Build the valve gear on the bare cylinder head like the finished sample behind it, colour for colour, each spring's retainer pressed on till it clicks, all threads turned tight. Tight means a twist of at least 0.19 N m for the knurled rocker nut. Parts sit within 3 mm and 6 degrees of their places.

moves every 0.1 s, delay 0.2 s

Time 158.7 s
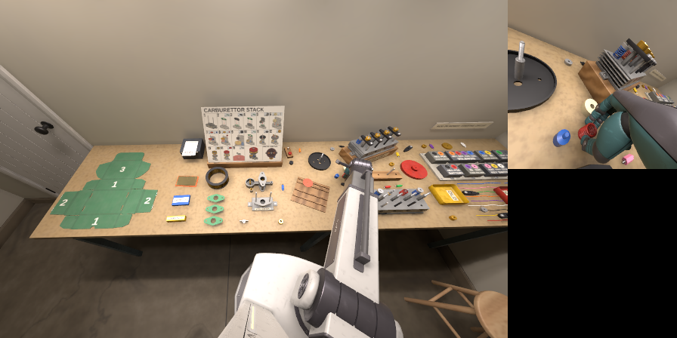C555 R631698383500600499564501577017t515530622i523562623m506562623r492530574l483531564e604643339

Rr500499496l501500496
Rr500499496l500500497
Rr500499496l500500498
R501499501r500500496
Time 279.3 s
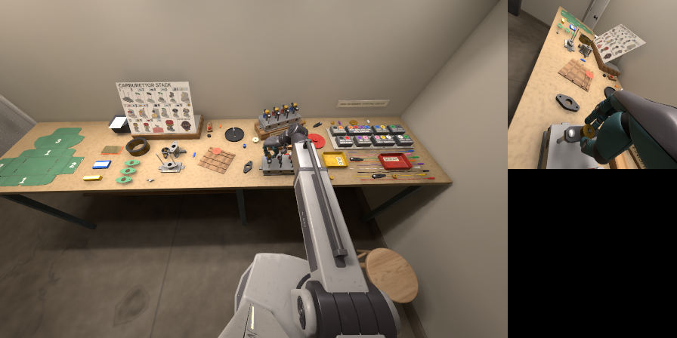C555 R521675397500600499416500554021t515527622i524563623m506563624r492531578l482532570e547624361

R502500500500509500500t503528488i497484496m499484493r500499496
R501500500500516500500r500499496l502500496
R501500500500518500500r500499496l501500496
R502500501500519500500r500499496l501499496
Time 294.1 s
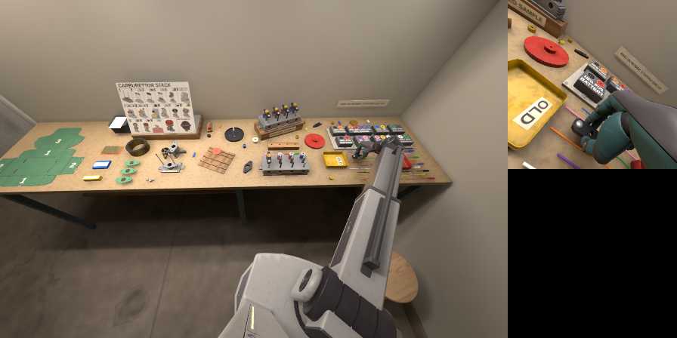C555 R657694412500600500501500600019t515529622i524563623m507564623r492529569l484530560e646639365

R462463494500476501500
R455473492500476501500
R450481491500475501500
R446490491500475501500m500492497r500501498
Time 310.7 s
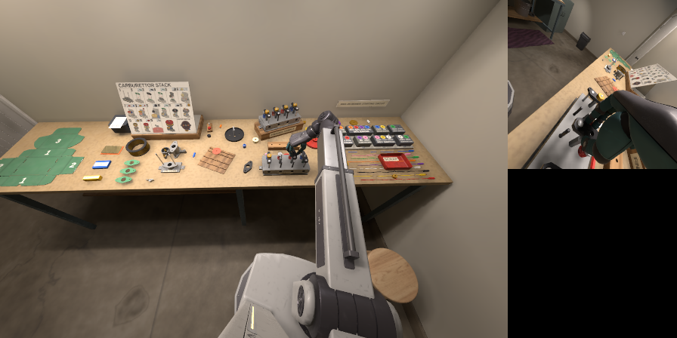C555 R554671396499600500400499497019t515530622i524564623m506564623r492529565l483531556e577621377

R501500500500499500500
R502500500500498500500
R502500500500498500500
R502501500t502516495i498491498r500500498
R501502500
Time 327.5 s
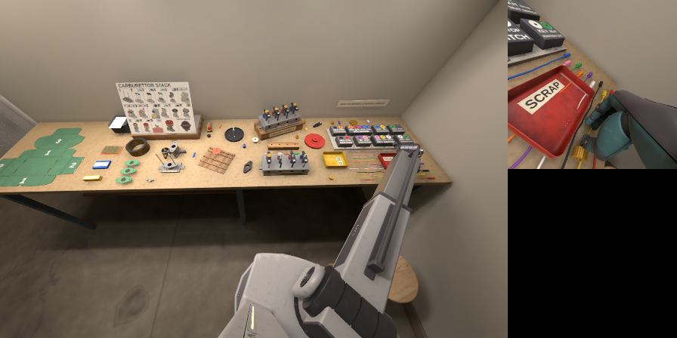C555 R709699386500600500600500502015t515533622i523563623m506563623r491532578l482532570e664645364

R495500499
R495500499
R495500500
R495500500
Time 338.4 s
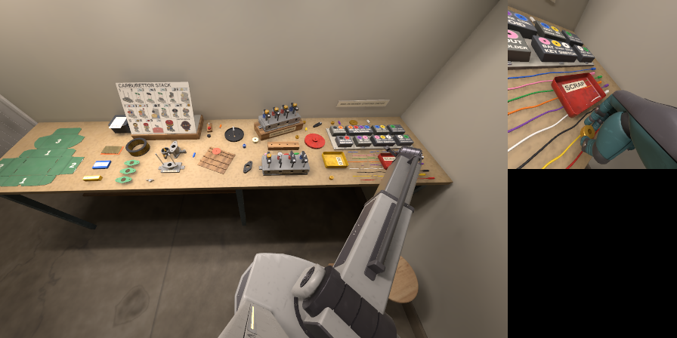C555 R692689383500600500589500545017t515529622i524561623m506562623r492528568l483530559e652638351

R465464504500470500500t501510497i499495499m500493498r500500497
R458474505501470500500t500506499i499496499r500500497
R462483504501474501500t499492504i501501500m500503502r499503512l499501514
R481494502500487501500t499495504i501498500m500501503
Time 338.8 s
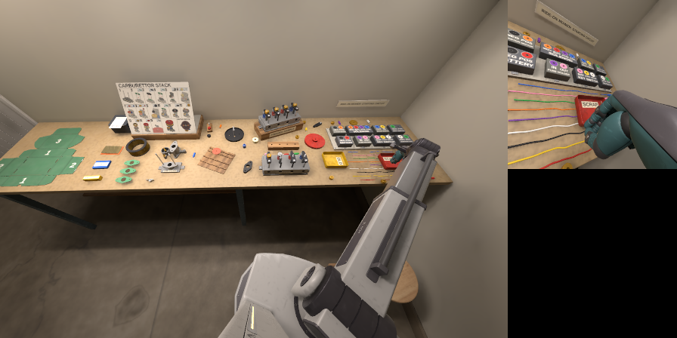C555 R680672384501600500560500580000t516544618i523554621m506553620r492528565l483531557e649623343

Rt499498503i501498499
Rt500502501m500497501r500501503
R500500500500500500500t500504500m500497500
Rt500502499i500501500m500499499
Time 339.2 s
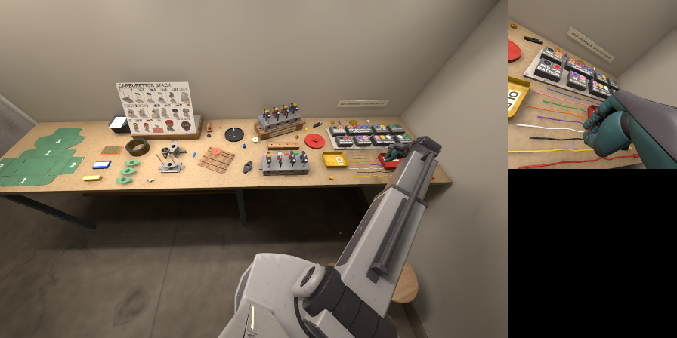C555 R672669385500600500545500589000t515539622i524552620m506554623r491532578l482532570e645619341

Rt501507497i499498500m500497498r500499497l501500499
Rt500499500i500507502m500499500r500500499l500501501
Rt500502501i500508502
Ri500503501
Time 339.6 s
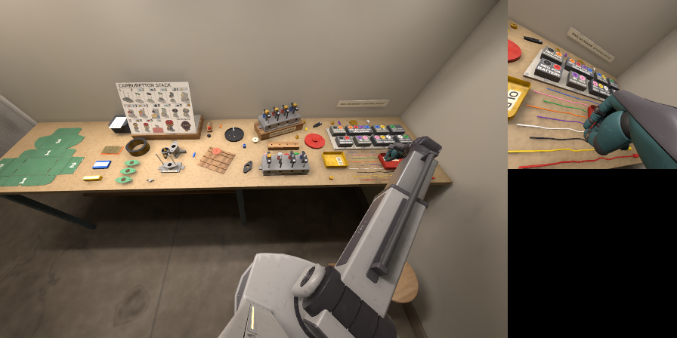C555 R672669385501600500545500589000t515543621i523553621m506552622r491531578l482532569e645619341

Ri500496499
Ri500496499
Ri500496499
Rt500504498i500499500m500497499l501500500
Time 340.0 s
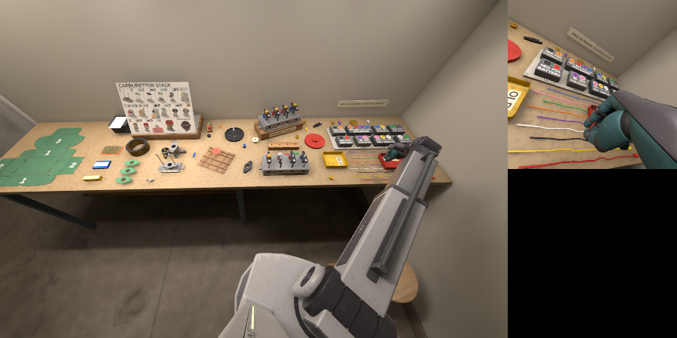C555 R672669385501600500545500589000t516543622i524556621m506552623r491532578l482533570e645619341

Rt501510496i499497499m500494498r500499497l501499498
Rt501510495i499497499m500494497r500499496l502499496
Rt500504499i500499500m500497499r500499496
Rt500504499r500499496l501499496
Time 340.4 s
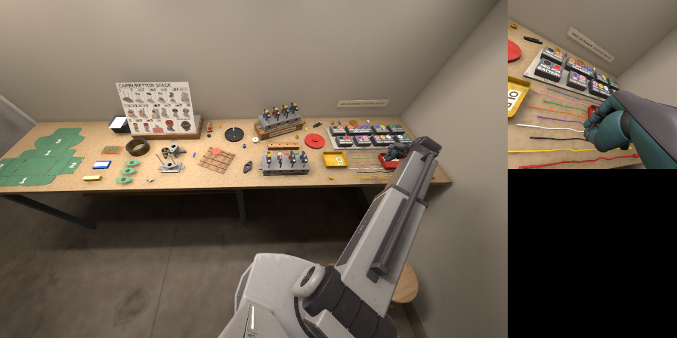C555 R672669385501600500545500589000t516545622i523554621m506551623r491531577l482532569e645619341

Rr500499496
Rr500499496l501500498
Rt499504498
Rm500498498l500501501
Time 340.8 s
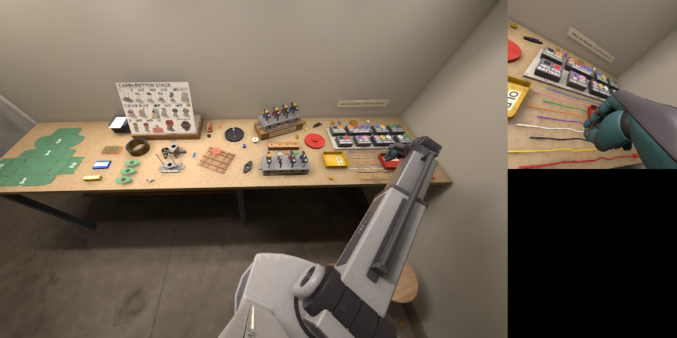C555 R672669385501600500545500589000t516544622i524555621m507552624r492530573l483531564e645619341

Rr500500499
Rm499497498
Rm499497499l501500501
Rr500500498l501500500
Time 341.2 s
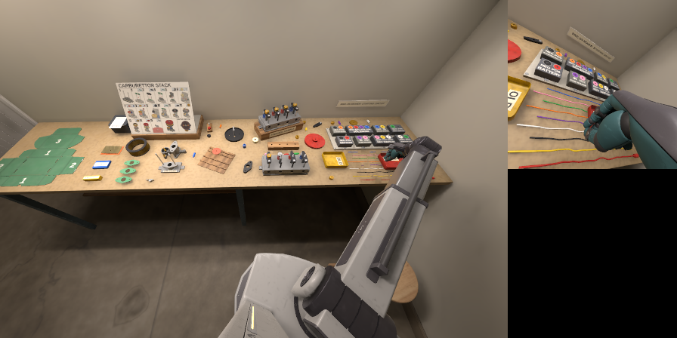C555 R672669385501600500545500589000t516544622i524555621m507552623r492530572l482531564e645619341

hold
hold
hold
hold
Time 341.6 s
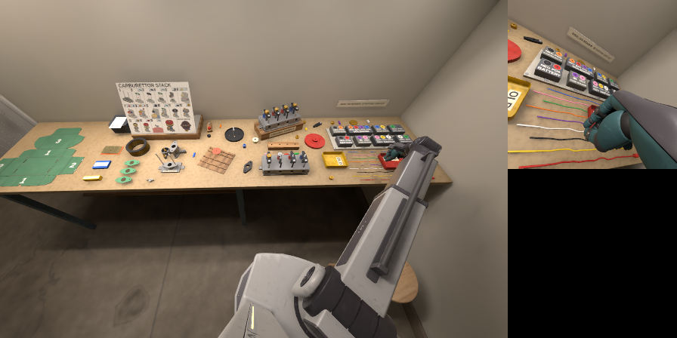C555 R672669385501600500545500589000t516545622i524555621m506552623r492530571l483531564e645619341

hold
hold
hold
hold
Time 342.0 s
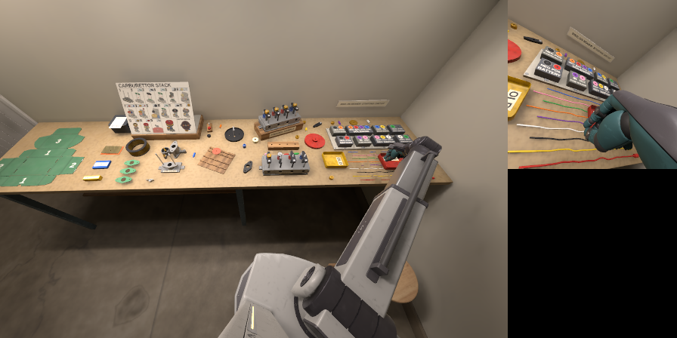C555 R672669385501600500545500589000t516544622i524555621m506552623r492530571l483531564e645619341

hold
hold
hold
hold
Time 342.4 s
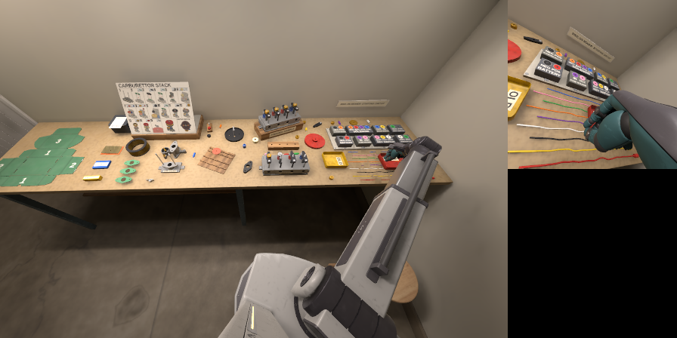C555 R672669385501600500545500589000t516544622i524555621m506552623r492530571l483531564e645619341

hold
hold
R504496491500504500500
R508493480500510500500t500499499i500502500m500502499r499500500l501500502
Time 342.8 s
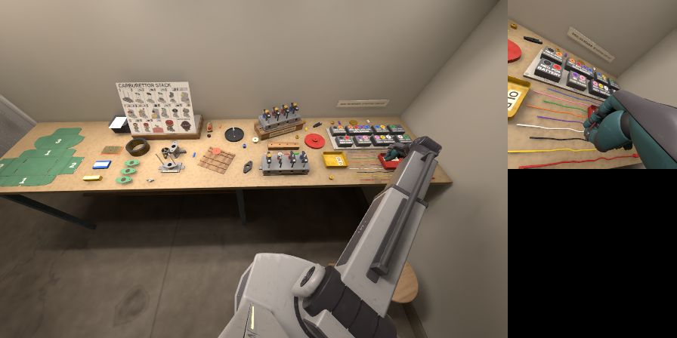C555 R672669385501600500545500589000t516544622i524555621m506552623r492530571l483531564e645619341

R512495466500516500500t499487501i500511502m501513501r500501503l500500504
R516499455499520500500t499478501i501517502m500521501l500500505
R516500450499522500500t499479500i500517501m500519500r500501503
R516500448499523500500r499501503
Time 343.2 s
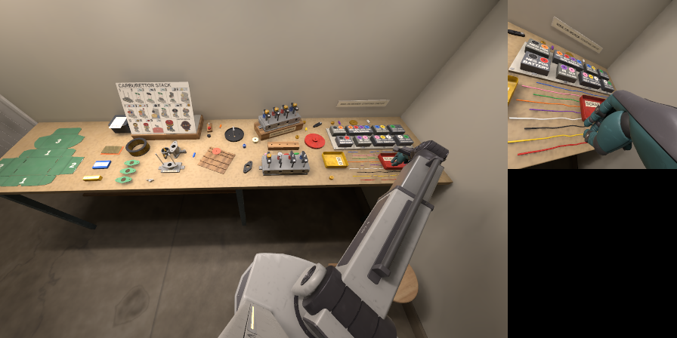C555 R676667374500600500561500580007t515538622i524561623m506560624r492530574l482531566e644617334

R515501448499524500500l500501502
R514501448499524500500r500500502l500501502
R513501448499523500500m500501500
R512501447499523500500l500501502
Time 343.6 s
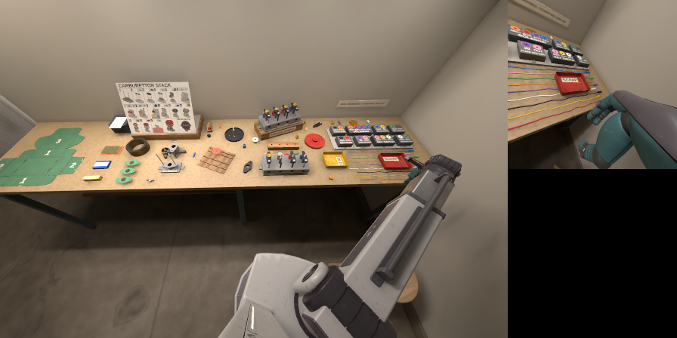C555 R683667351500600500584500554038t514521622i524575623m506574623r491532577l482531569e642617319

R511501447499524500500
R510500447499524500500
R509500447498523500500
R508501447498523500500
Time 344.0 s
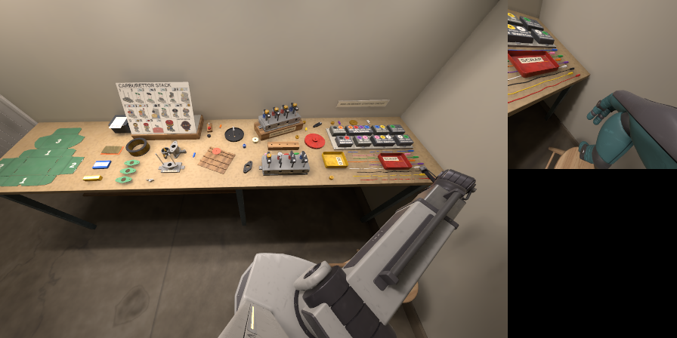C555 R688667327500600501598500521039t514520621i524575623m506575623r491531578l482532571e641617305

R507501446499524500500
R506501446499524500500
R505500446499524500500
R503500446498524500500
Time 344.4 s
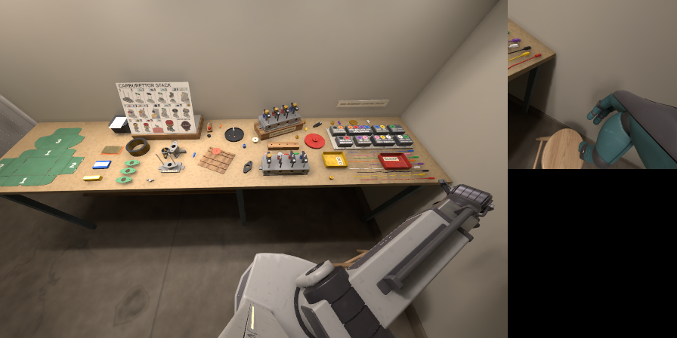C555 R691667306500600501599500490039t514520622i524575623m506575623r491531579l481532571e641618293

R502501446498523500500
R501501446499523500500
R500500446499524501500
R499500447499524501500
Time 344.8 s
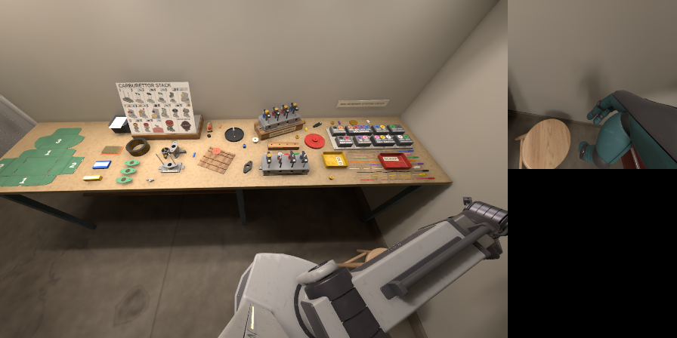C555 R692668279500600501588500452039t514520622i524575623m506575623r491531579l481532571e642618281

R498501447499524500500
R497501446498524500500
R496500446498524501500
R495500447499523501500
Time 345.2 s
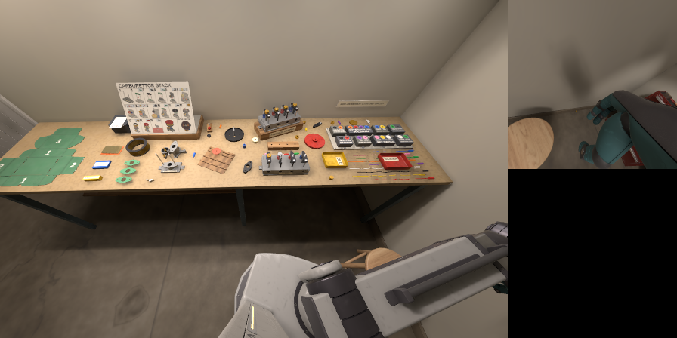C555 R691668255501600501565501424039t514520622i524575623m506575623r491531579l481532571e646618268

R494500447499523500500
R492500446499524500500
R491500447499524501500
R491500448499523501500
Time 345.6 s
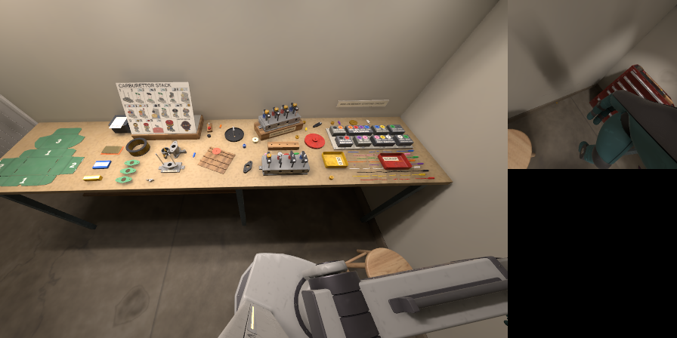C555 R688668231501600501534501406039t514520622i524575623m506575623r491531579l481532571e650618255

R490500449499523501500
R489500452499522501500
R490500462499517501500
R493500472499512501500
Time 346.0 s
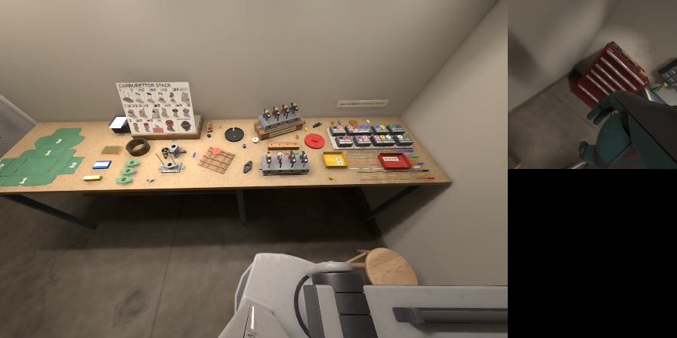C555 R684668208500600501500501400039t514520622i524575623m506575623r491531579l481532571e655618238

R496500486499506500500
hold
R500500501
hold
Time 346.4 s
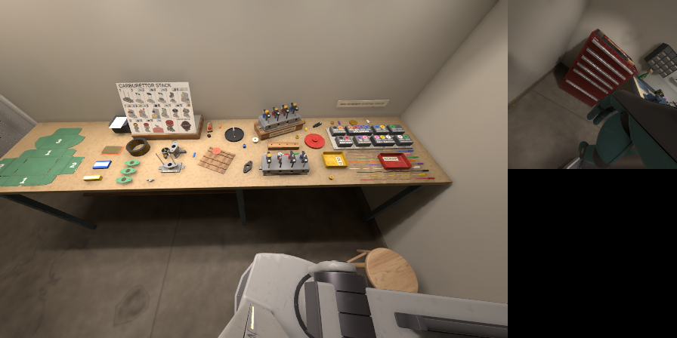C555 R681668197500600500485501401039t514520622i524575623m506575623r492531579l481532571e657618229

hold
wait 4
B498497500
B494492500
B489487500
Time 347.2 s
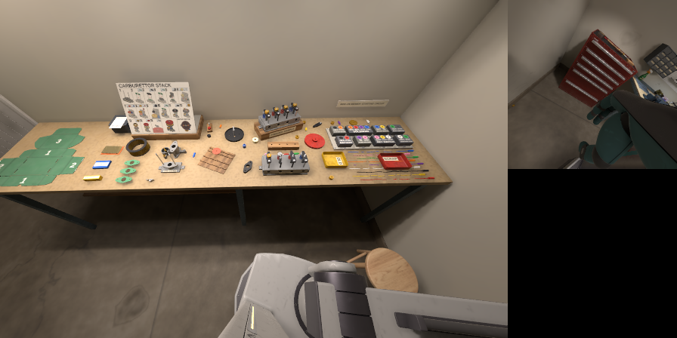C555 R681668197500600500485500401039t514520622i524575623m506575623r491531579l481532571e657618229

B484482500
B480477500
B477473500
B474469501
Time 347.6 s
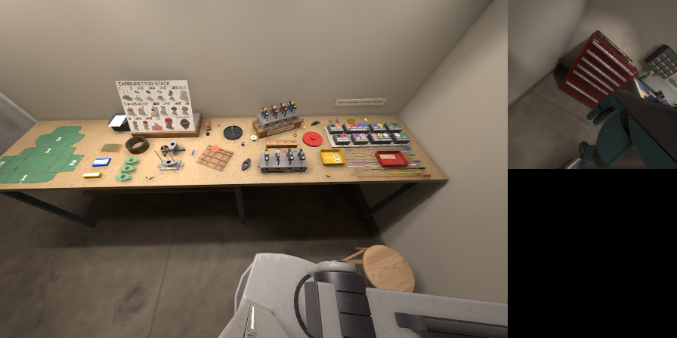C555 R681669194500600500485500401039t514520622i524575623m506575623r492531579l481532571e656620225

B471465501
B469462500
B466460500
B465458501
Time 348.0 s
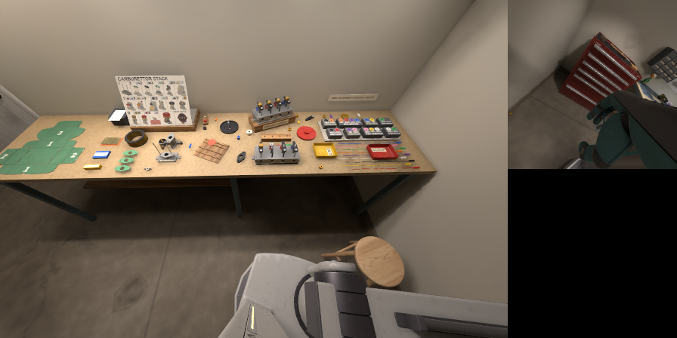C554 R681666194500600500485500401039t514520622i524575623m506575623r491531579l481532571e657616226

B465458501
B465458500
B465458500
B466460501
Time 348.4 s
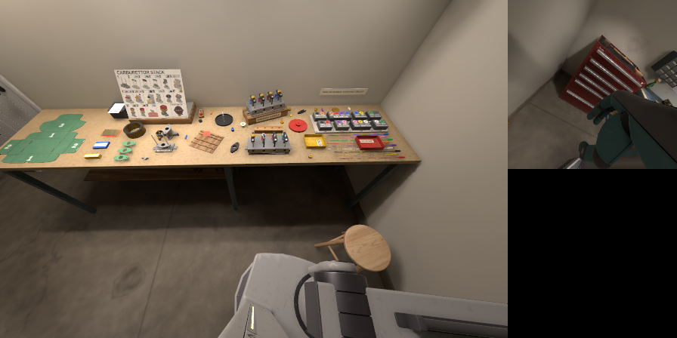C555 R686668196500600500486500401039t514520622i524575623m506575623r492531579l481532571e661619227

B468462501
B470465500
B473468500
B477472500
